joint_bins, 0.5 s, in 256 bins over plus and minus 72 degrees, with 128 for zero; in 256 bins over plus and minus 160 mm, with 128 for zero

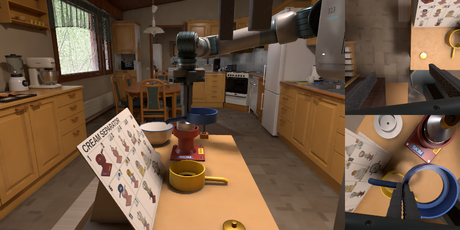R joints 77 37 -84 108 -101 92 -40, 574 -163 251, 1 0 -100, -94 -35 -1, 4. L joints 105 54 -83 107 -76 105 -125, 554 321 494, 0 0 -100, 0 -100 0, 128. Torso joints 813. Base. Camera 674 667 449, -6 -97 -24, -100 6 -1

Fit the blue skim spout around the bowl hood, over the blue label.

131 138 128 132 131 128 86 0 128 128 128 128 128 128 128 255 128 128 128 128
